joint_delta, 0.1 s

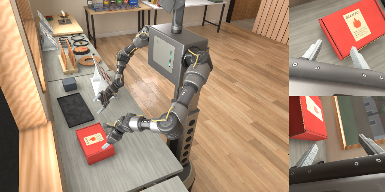R joints 19 47 -76 92 34 8 -39, 513 -226 178, 81 57 -11, 14 0 99, 110. L joints 59 30 -93 91 -30 -32 87, 572 102 150, 44 -37 -82, -64 -77 0, 76. Torso joints 928. Base. Camera 841 986 1125, -42 -71 -57, -87 50 3

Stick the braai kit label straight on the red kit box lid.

R500499500499500500500500 L509569505532499535483533 T501 B500500500
